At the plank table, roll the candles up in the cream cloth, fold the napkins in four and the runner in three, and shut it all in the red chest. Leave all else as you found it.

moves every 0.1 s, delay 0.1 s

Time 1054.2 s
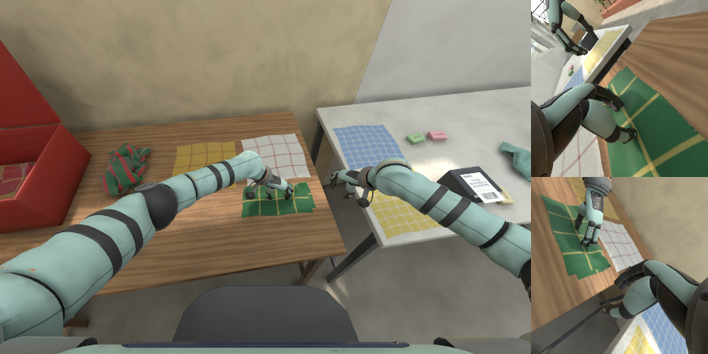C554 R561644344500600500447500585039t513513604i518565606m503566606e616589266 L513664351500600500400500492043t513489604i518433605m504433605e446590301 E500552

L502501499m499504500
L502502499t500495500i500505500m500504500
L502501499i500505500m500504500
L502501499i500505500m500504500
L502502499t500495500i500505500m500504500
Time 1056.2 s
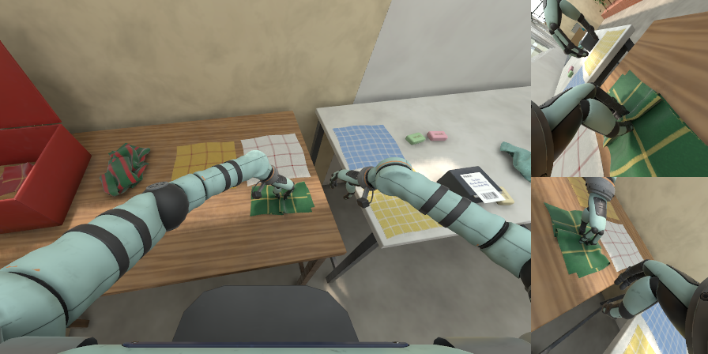C554 R561644344500600500447500585039t513513604i518565606m503566606e616589266 L517664351500600500400500492007t512478605i518458606m504459606e451590301 E500552

Lt503477493i498513494m500505496
Lt504468487i497519490m501508494
Lt504469488
Lm501506497
hold
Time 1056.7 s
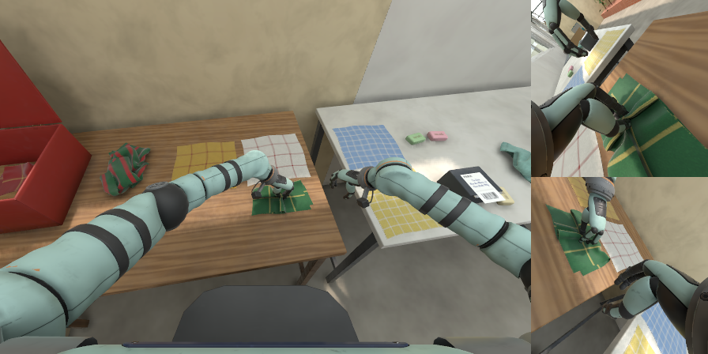C554 R561644344500600500447500585039t513513604i518565606m503566606e616589266 L517664351500600500400500492000t512472604i518459605m502462603e452590301 E500552

hold
Lm502506498
hold
hold
Lm500507497
hold
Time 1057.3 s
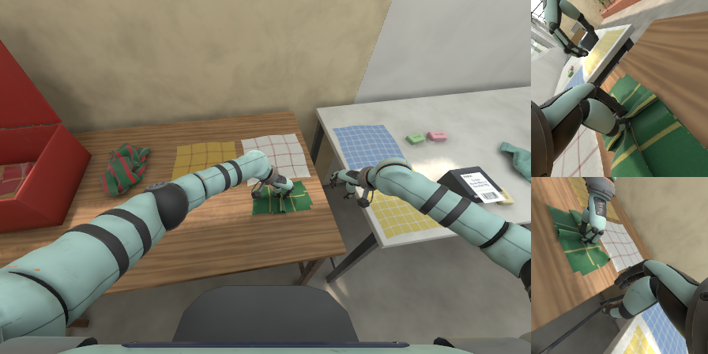C554 R561644344500600500447500585039t513513604i518565606m503566606e616589266 L517664351500600500400500492000t512472604i518458605m505462603e451590301 E500552

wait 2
L499499498
L499496498
L499493498
L499492498
L499491498500500499500
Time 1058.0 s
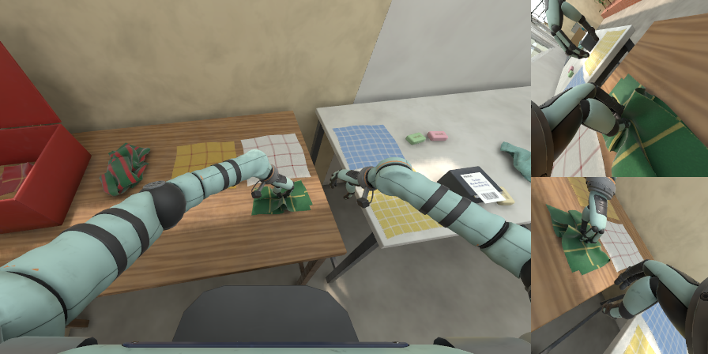C554 R561644344500600500447500585039t513513604i518565606m503566606e616589266 L517662350500600500400500492000t512471604i518460605m504461605e449589301 E500552

L499491498
L499491499
L498491499
L499489498
L499485498
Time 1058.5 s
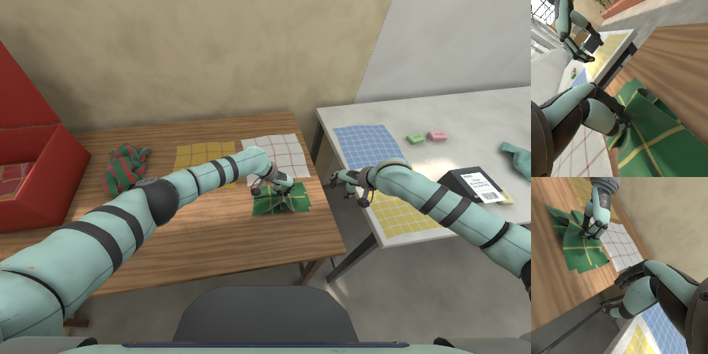C554 R561644344500600500447500585039t513513604i518565606m503566606e616589266 L517658350501600500400501492000t512471604i518460605m504461605e445588302 E500552

L498481497
L497479496
L497478496
L498478497
L498478497
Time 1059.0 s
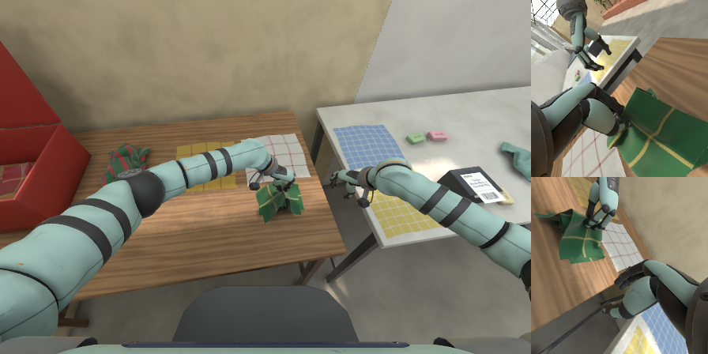C554 R561644344500600500447500585039t513513604i518565606m503566606e616589266 L516648349501600500400501492000t512471604i518460605m504461605e438583305 E500552

L498478497
L498478497e491487505
L498477496e492486506
L498478496
L497479497
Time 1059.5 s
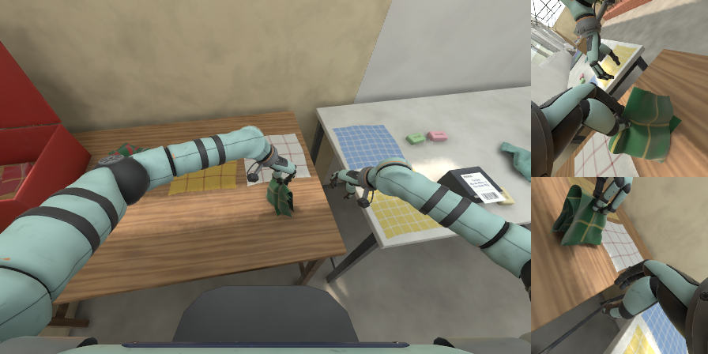C554 R561644344500600500447500585039t513513604i518565606m503566606e616589266 L516636348501600500400501492000t512471604i518460605m504461605e433576308 E500552

L498483497
L499487498
L499493498
hold
hold
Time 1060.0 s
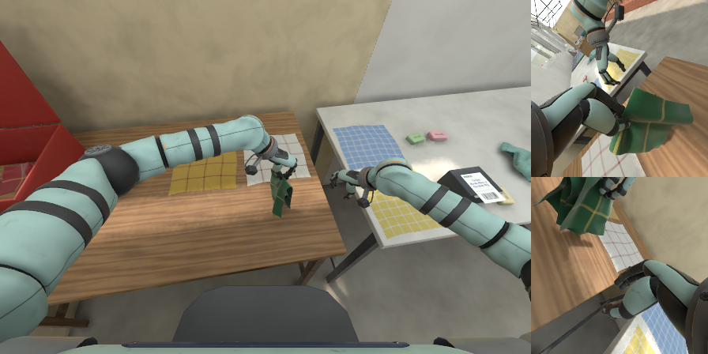C554 R561644344500600500447500585039t513513604i518565606m503566606e616589266 L515630347501600500400501492000t512471604i518460605m504461605e431574309 E500552

hold
hold
hold
hold
hold
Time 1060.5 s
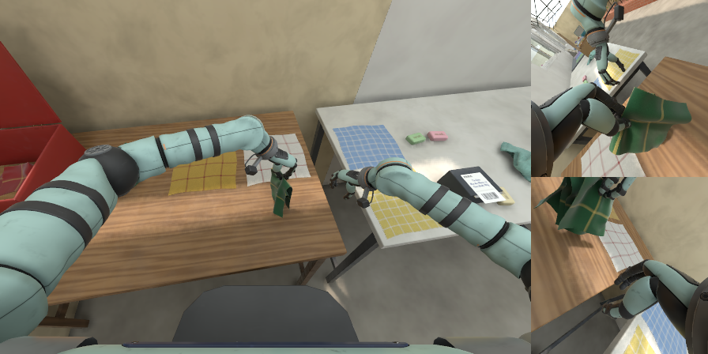C554 R561644344500600500447500585039t513513604i518565606m503566606e616589266 L515630347501600500400501492000t512471604i518460605m504461605e431574309 E500552

hold
hold
hold
hold
hold
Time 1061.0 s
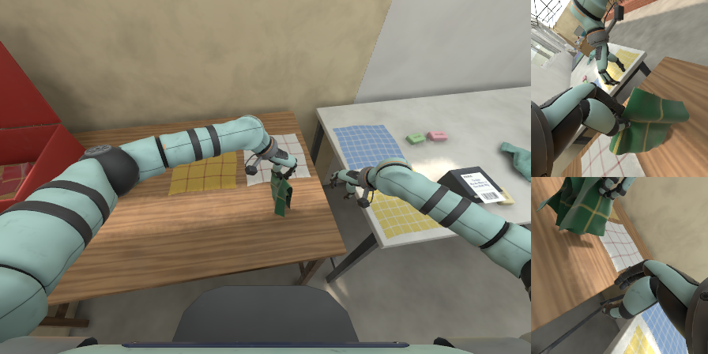C554 R561644344500600500447500585039t513513604i518565606m503566606e616589266 L515630347501600500400501492000t512471604i518460605m504461605e431574309 E500552

hold
hold
hold
L488492498500497500500
L477486496500494500500
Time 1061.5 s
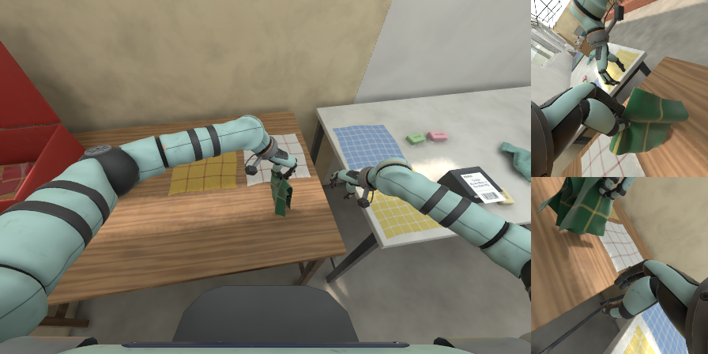C554 R561644344500600500447500585039t513513604i518565606m503566606e616589266 L515629347501600500400501492000t512471604i518460605m504461605e428573309 E500552

L468481494500493500500
L463478494500491500500
L461478494500490500500
L461478494499490500500
L462477494499491500500m500508495
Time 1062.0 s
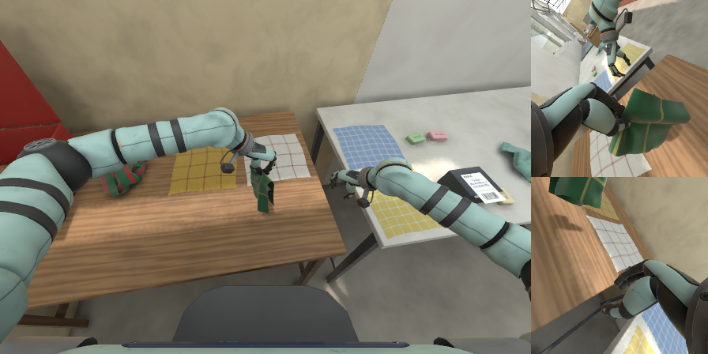C554 R561644344500600500447500585039t513513604i518565606m503566606e617589266 L496619345501600501403501475000t512471604i518460605m504461605e408565305 E500552

L462477495499491500500
L461477495499490500500
L461478494500490500500
L462478494500491500500
L462477494499491501500
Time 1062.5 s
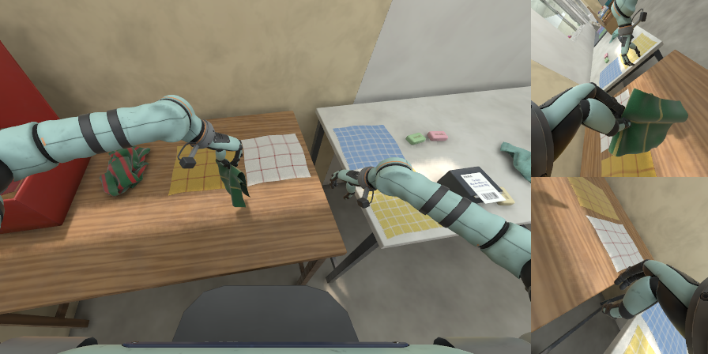C554 R561644344500600500447500585039t513513604i518565606m503566606e617589266 L475607342501600501409502458000t512471604i518460605m504461605e389555294 E500552

R500499499 L462477494499490501500
L462477495499490500500
L462478495499491500500
L462478494500491500500
L462477494500490500500
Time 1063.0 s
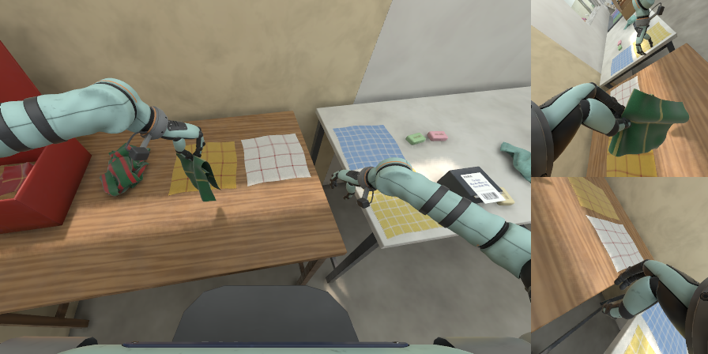C554 R561644344500600500447500585039t513513604i518565606m503566606e617589266 L454595340501600501419501442000t512471604i518460605m504461605e377543279 E500552

L463478494499490501500t504474489
L471483496499493501500
L481488497500496500500
L491493498500498500500i497518490
hold
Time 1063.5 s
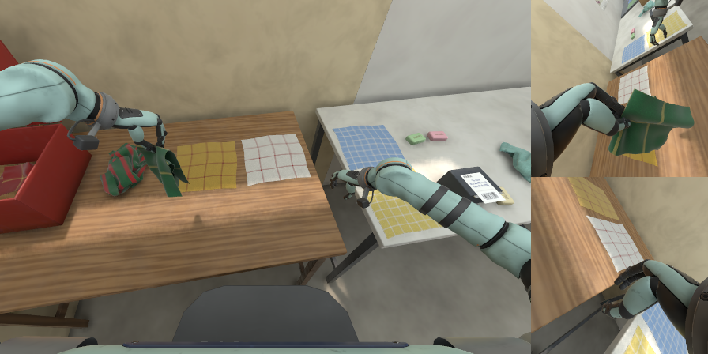C554 R561644344500600500447500585039t513513604i518565606m503566606e617589266 L438587338501600501427501431000t512471604i518460605m504460605e372536268 E500552

hold
hold
hold
hold
hold
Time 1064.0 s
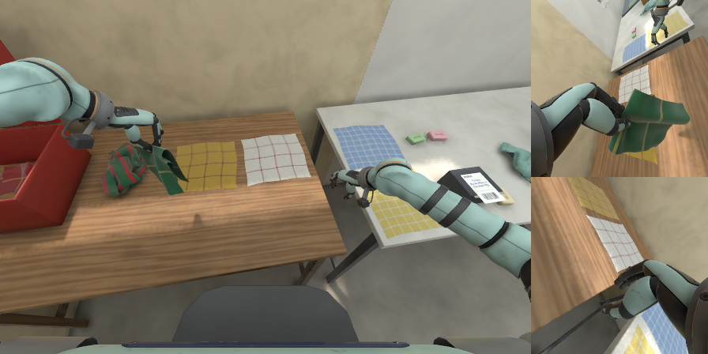C554 R561644344500600500447500585039t513513604i518565606m503566606e617589266 L438587338500600500428500431000t512471604i518460605m504460605e372536268 E500552

hold
hold
hold
B499503498
B496509494
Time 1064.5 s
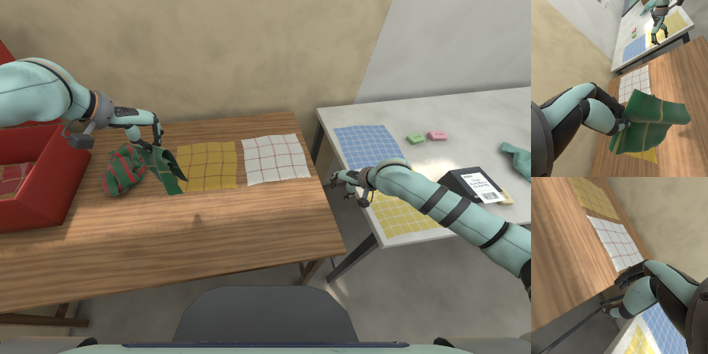C554 R561644344500600500447500585039t513513604i518565606m503566606e616589266 L438587338500600500428500431000t512471604i518460605m504460605e372536268 E500552

B492515490
B489522486
B486529481
B484534477
B482540474
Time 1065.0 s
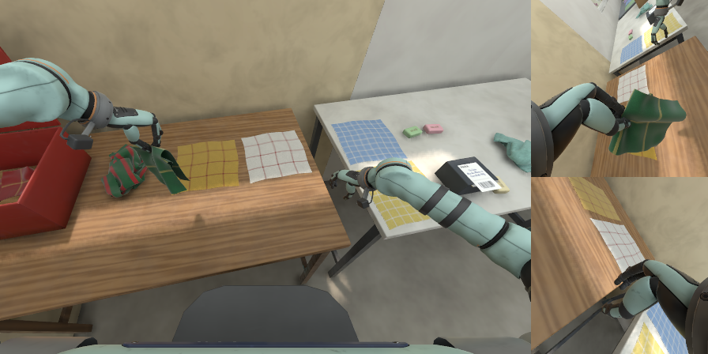C554 R560644343500600500447500585039t513513604i518565606m503566606e614589264 L438586338500600500428500431000t512471604i518460605m504460605e369536268 E500552

B479545470
B477549467
B475554465
B474557462
L498499498 B473560460
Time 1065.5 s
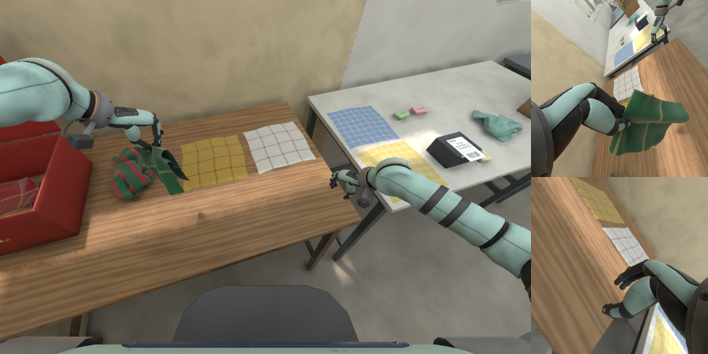C554 R560644344500600500447500585039t513513604i518565606m503566606e613589263 L438586338500600500428500431000t512471604i518460605m504460605e368536268 E500552

B472562460
B471563459
B471564458
B472563458
B472562459
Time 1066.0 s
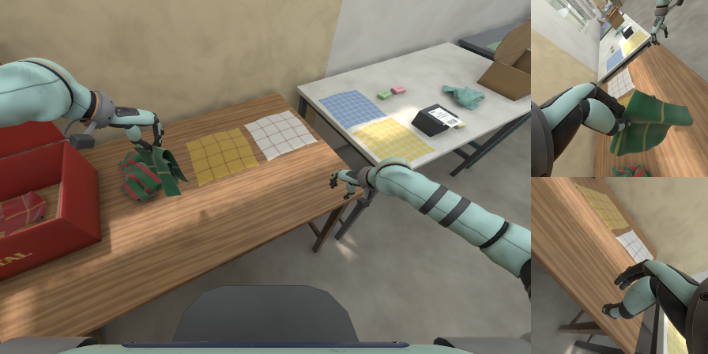C554 R561644344500600500447500585039t513513604i518565606m503566606e614589263 L438587338500600500428500431000t512471604i518460605m504460605e369536269 E500552

B472561460
B474558462
B475555464
B476551466
B479547469
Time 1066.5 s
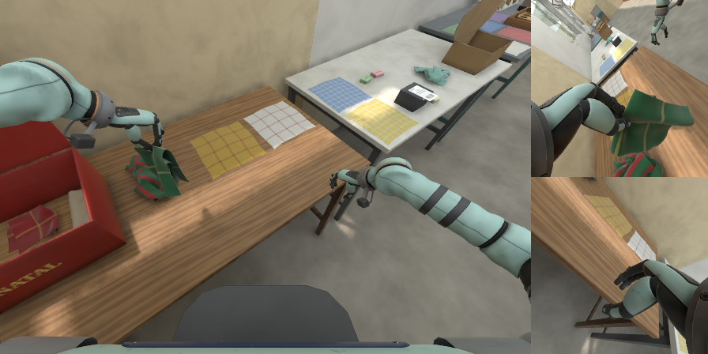C554 R561644344500600500447500585039t513513604i518565606m503566606e615589264 L439587338501600500428500431000t512471604i518460605m504460605e371536269 E500552

B481542472
B483536476
B486530480
B488525484
B491518488
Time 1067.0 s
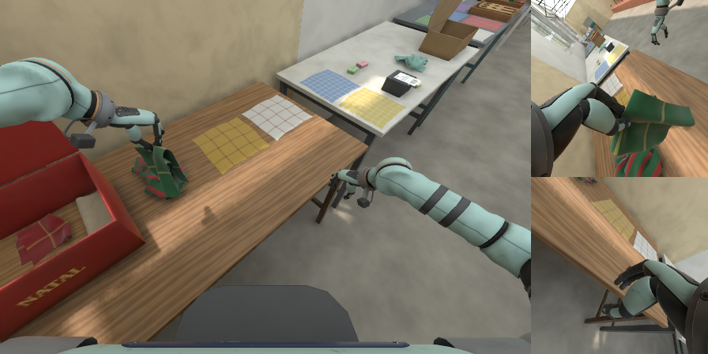C554 R561644344500600500447500585039t513513604i518565606m503566606e617589266 L439587338501600500428501431000t512471604i518460605m504460605e372536269 E500552

B495511492
B498505497
hold
hold
hold
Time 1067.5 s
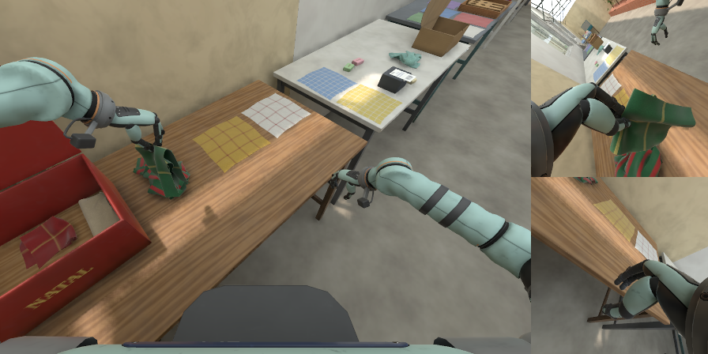C554 R561644344500600500447500585039t513513604i518565606m503566606e617589266 L439587338500600500427500431000t512471604i518460605m504460605e372536269 E500552

hold
hold
hold
hold
hold
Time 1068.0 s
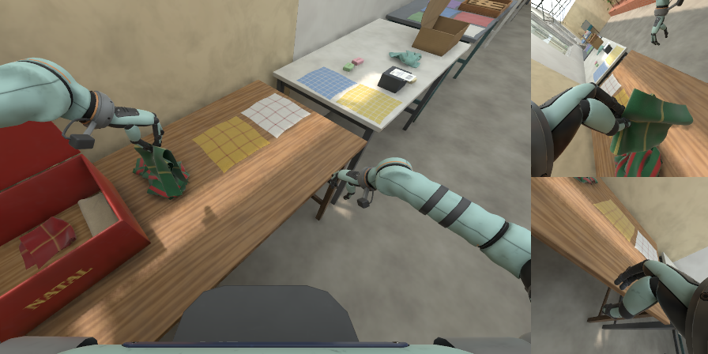C554 R561644344500600500447500585039t513513604i518565606m503566606e617589266 L438587338500600500428500431000t512471604i518460605m504460605e372536269 E500552

hold
E505499
E524498
E555497
E589495
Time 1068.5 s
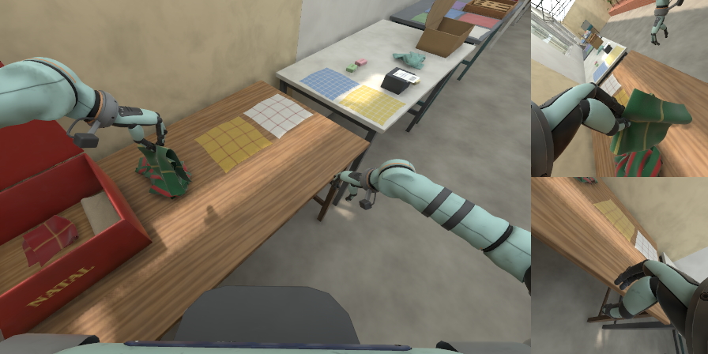C553 R567644340500600500451500587039t513513604i518565606m503566606e619589260 L444587341500600500424500435000t512471604i518460605m504460605e374536275 E503551

E616494
E631493
E631493
E617494
E589495
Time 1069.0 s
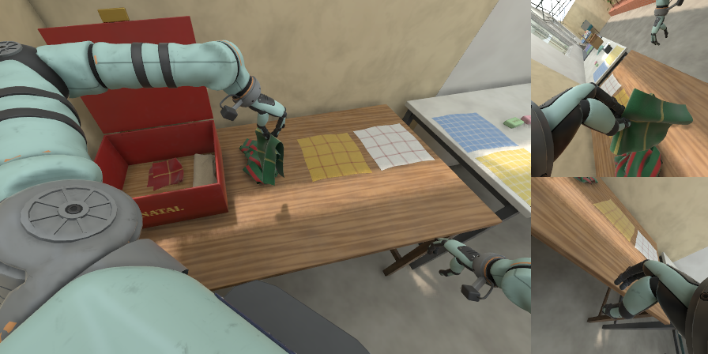C551 R619645278500600500514500599039t513513604i518565606m503566606e612590183 L521587352500600500400500494000t512471604i518460605m504460605e426537342 E540549

E554497
hold
hold
hold
hold
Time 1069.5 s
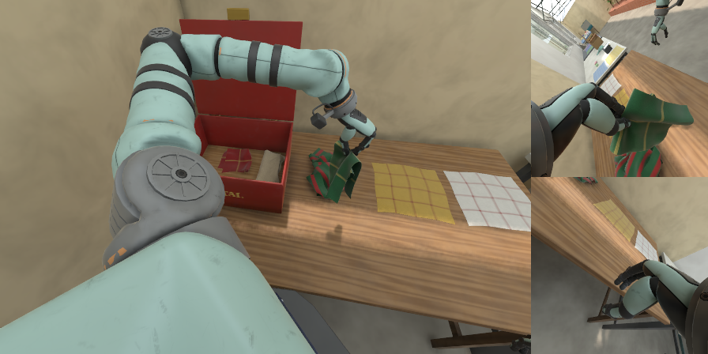C550 R627645247500600500538500593039t513513604i518565606m503566606e596590156 L551588343500600500402500519000t512471604i518460605m504460605e455537357 E554549

hold
hold
hold
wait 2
Le500513502
Le500522503
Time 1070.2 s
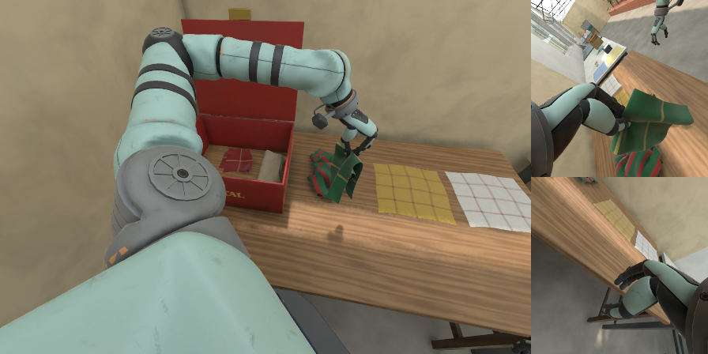C550 R627645247500600500538500593039t513513604i518565606m503566606e596590156 L551588343500600500402500519000t512471604i518460605m504460605e455540357 E554549

Le501523501
Le503524501
Le501523501
hold
hold
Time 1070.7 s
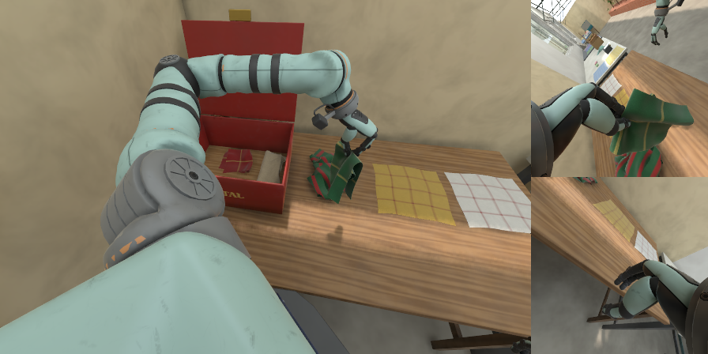C550 R626645247500600500538501593039t513513604i518565606m503566606e596590156 L550587343500600500402500519000t512471604i518460605m504460605e456550357 E555549

hold
hold
hold
hold
hold
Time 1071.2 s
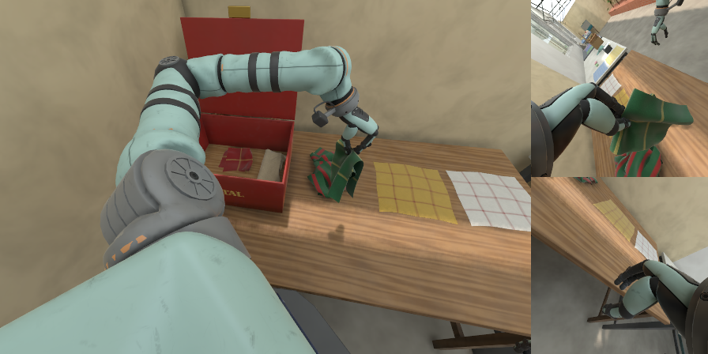C550 R626644247500600500538500593039t513513604i518565606m503566606e596590156 L550587343500600500402500519000t512471604i518460605m504460605e455549357 E554549

hold
L490498505500500502500
L479498512501501505500
L472499518501501507500
L467499522501501508500
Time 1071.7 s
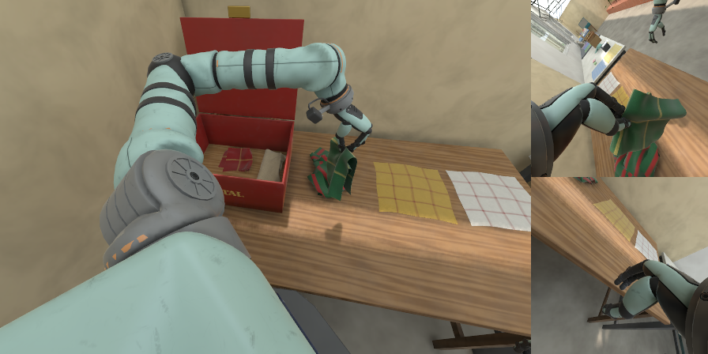C550 R626644247500600500538500593039t513513604i518565606m503566606e596590156 L544587347496600501402495520000t512471604i518460605m504460605e450545356 E554549

L466498523501502508500
L466498522501501508500t504474488
L466499522501501509500
L466499522501502509500
L466499522502501508500
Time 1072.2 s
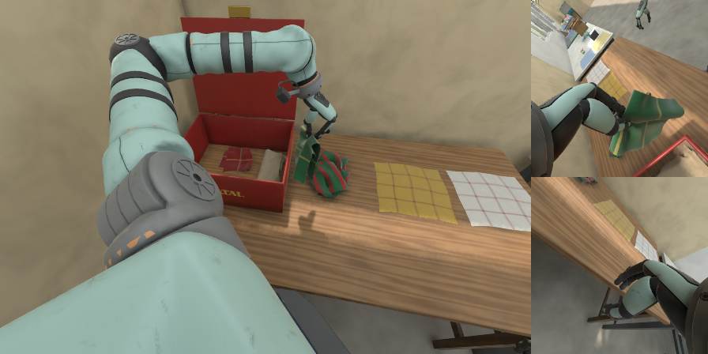C550 R626644247500600500538500593039t513513604i518565606m503566606e596590156 L526587360481598503404481522000t512471604i518460605m504460605e440536351 E554549

L466499522502501508500
L465499522501501509500
L465499523501501509500
L466499522501502509500
L466500521502502509500
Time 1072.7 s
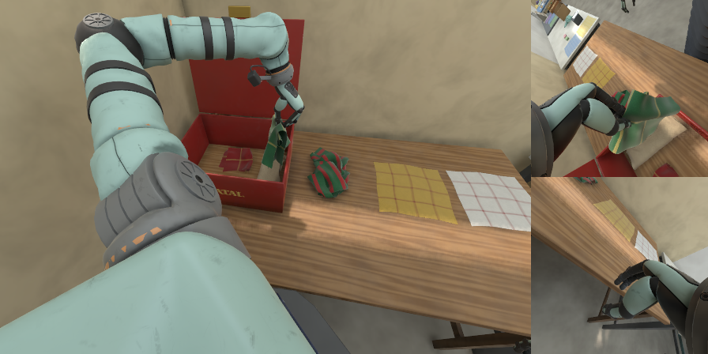C550 R627644247500600500538500593039t513513604i518565606m503566606e596590156 L506587373466594505409466523000t512471604i518460605m504460605e436528347 E554549

L465503519502501509500
L463506516501501509500
L462510511501502508500
L462513507501503507500
L463514506501503507500
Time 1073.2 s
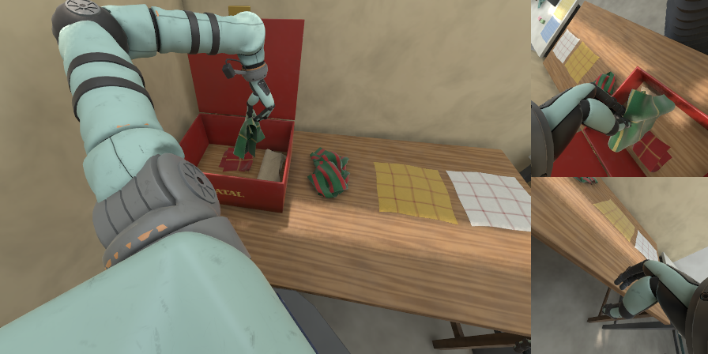C550 R626644247500600500538500593039t513513604i518565606m503566606e596590156 L486591383453588509416452526000t512471604i518460605m504460605e433523343 E554549

L463514505502502507500
L463515505502502507500
L463516505501503507500
L463516504501503507500
L464517503501502507500
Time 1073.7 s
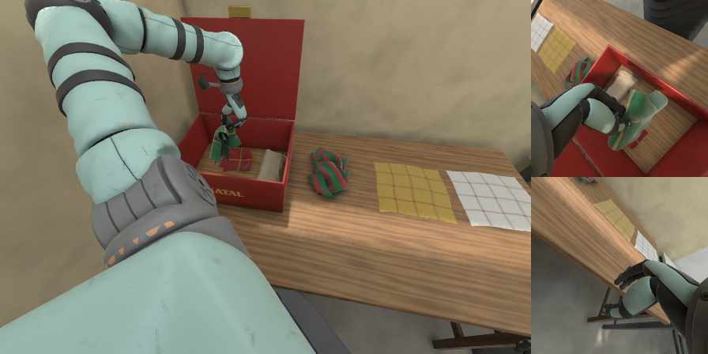C550 R627644247500600500538500593039t513513604i518565606m503566606e596590156 L465600387442581513424441529000t512471604i518460605m504460605e432519340 E554549

L465520503
L467522501501501502500
L468524499
L470527499
L474530498
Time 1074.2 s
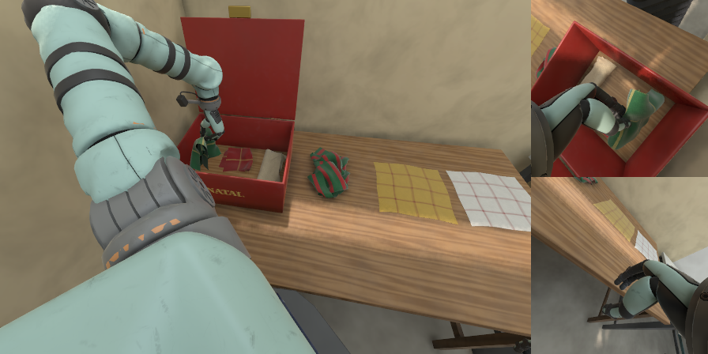C550 R627644247500600500538500593039t513513604i518565606m503566606e596590156 L446614388438577515428437529000t512471604i518460605m504460605e431521341 E554549

L479531498
L486525497
L493517497
L497508498
hold
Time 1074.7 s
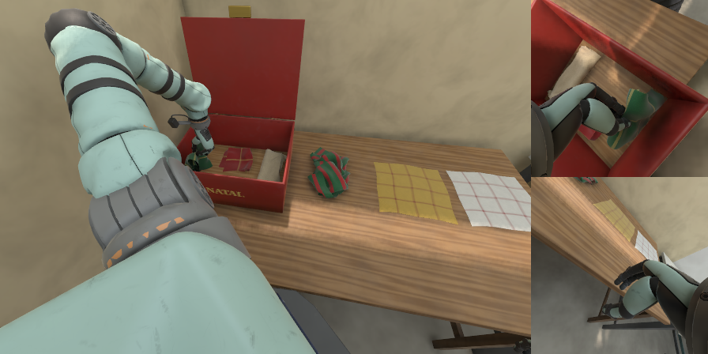C550 R627644247500600500538500593039t513513604i518565606m503566606e597590156 L438628388438577515428437529000t512471604i518460605m504460605e431528343 E554549

L500498498
hold
hold
hold
hold
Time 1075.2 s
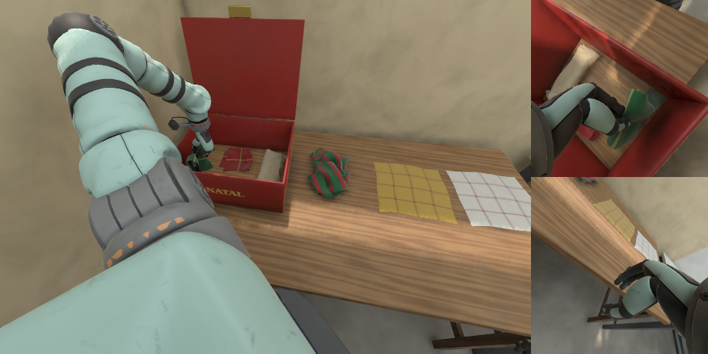C550 R627644247500600500538500593039t513513604i518565606m503566606e597590156 L438628388438577515428437529000t512471604i518460605m504460605e431528343 E554549

hold
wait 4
L500499499
L503502498499500500500
L506504498499500499500
L509506498
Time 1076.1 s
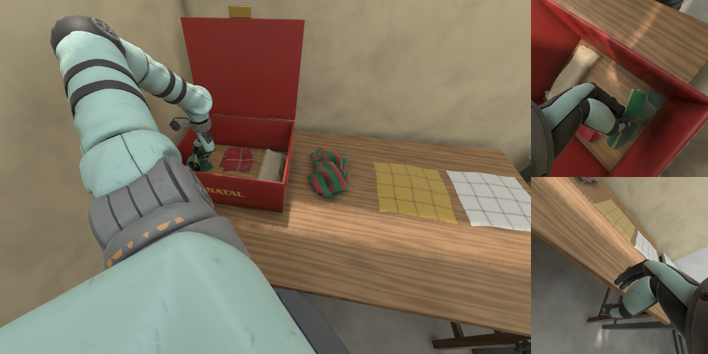C550 R627644247500600500538500593039t513513604i518565606m503566606e597590156 L439630388439578514428438530000t512471604i518460605m504460605e431529344 E554549

L512508497500500498500
L513509496499500497500
L513508496499500496500
L513507497499500496500
L513506497499500496500
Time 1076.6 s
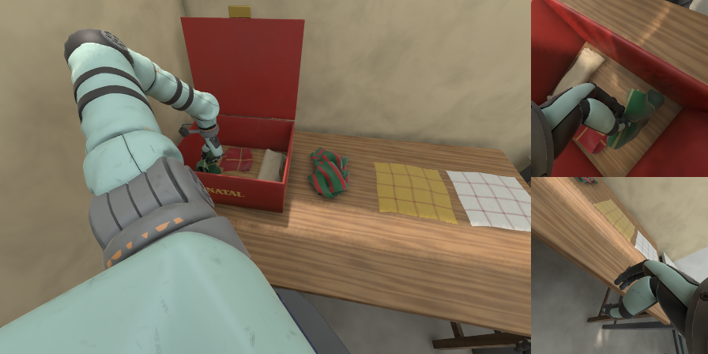C550 R627644247500600500538500593039t513513604i518565606m503566606e597590156 L446635387443581513425442531000t512471604i518460605m504460605e431534346 E554549

L513507496499500496500
L513507496499499496500
L513507496499499496500
L513508497499500496500
L512509497499500496500
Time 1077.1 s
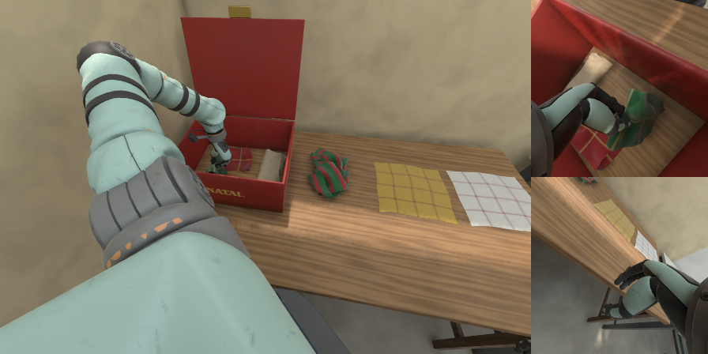C550 R627644247500600500538500593039t513513604i518565606m503566606e597590156 L454640385449585510420449532000t512471604i518460605m504460605e432539347 E554549

L512509497499500496500
L512509497499500496500
L511509497499500496500
L511509496499500496500
L511509496499499496500
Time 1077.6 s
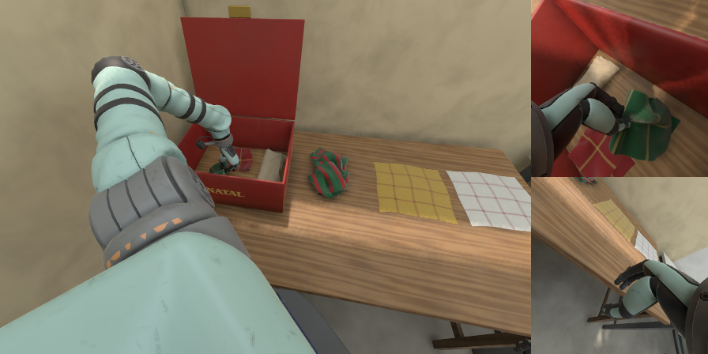C550 R627644247500600500538500593039t513513604i518565606m503566606e596590156 L461647384455589508417455533000t512471604i518460605m504460605e433546348 E554549

L511510497499499496500
L511510497499500496500
L511510497499500496500
L510511497499500497500
L510511497499500497500
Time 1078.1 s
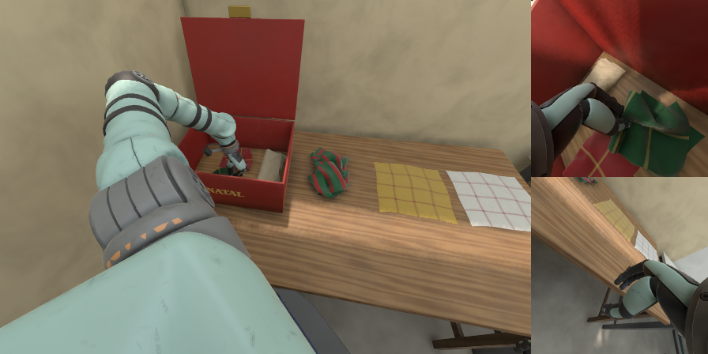C550 R627644247500600500538500593039t513513604i518565606m503566606e596590156 L467654383462592505414462533000t512471604i518460605m504460605e435553349 E554549

L511510497500500496500
L512510497500500497500
L511509497499499498500
L509506497
L506503498
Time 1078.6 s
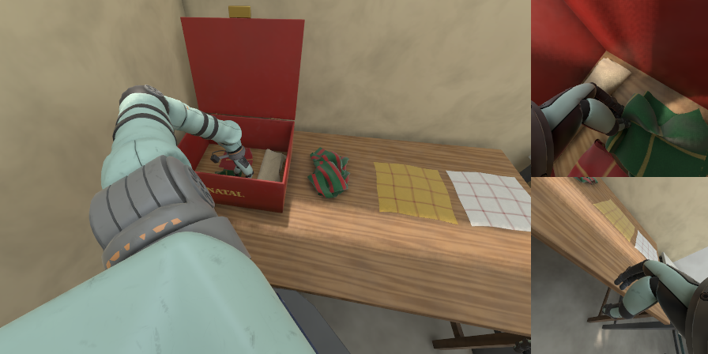C550 R627644247500600500538500593039t513513604i518565606m503566606e596590156 L474660381466594503412467533000t512471604i518460605m504461605e437560350 E554549

L503501498
hold
hold
hold
L501498499500500498500t504474489
L503498499499500495500t503480492i498511494m500503497
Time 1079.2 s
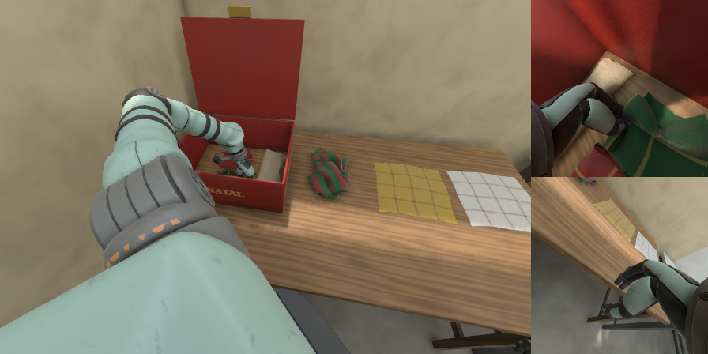C550 R627644247500600500538500593039t513513604i518565606m503566606e596590156 L475660381466594503412467533000t512471604i518460605m504461605e437560350 E554549

L504499499499500494500t502494498i499497500m499492500
L504499499499500495500t501505500i500486501m499484501
L503499498498500495500t501508501m499485501
L504498499499499495500t501511501i499484499m500489500
L504498499499499495500t500506501i499492500
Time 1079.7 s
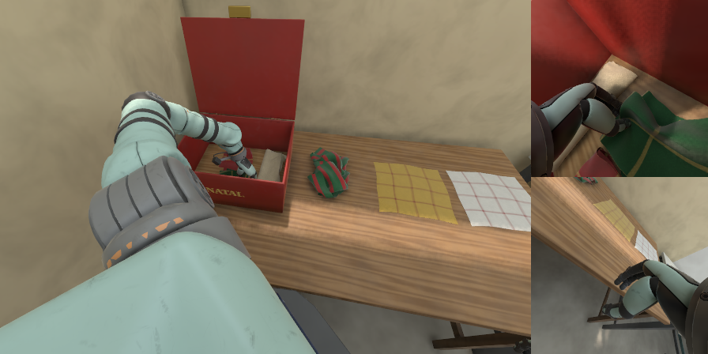C550 R627644247500600500538500593039t513513604i518565606m503566606e596590156 L477660381476597500409477533015t513475604i518448606m503446605e436563349 E554549

L504498498498500495500t500502500i500497500m500499500
L504498498499500495500
L503498498499499495500t500499500
L503499498498499495500
L504499499498500494500e497510495
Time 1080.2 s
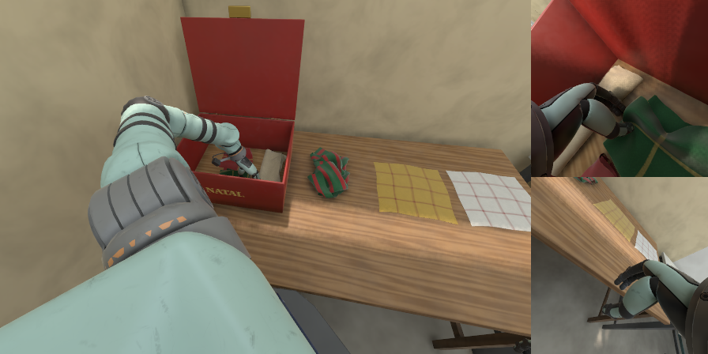C550 R627644247500600500538500593039t513513604i518565606m503566606e596590156 L479660380485599497406487533022t513479604i518443605m503444605e435565348 E554549

L504498499499500495500e496511495
L503498498499500496500m500499500e497509496
hold
hold
L500499499
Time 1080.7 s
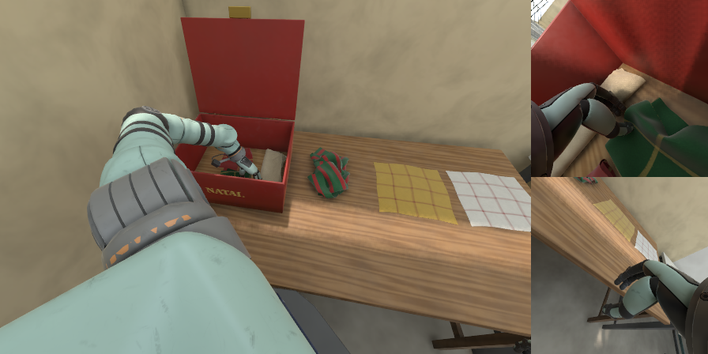C550 R627644247500600500538500593039t513513604i518565606m503566606e597590156 L481660380492600495406494533022t513478605i518443605m503444605e434569346 E554549

hold
L499495499500500501500t500495500i500505500m500504500
L497487499501500504500e495490500
L494480501503500507500t500495500i500505500m500505500e494483502
L492476503503500509500t500495500i500506500m500505500
L491474504503501511500t500496500i500505500m500505500
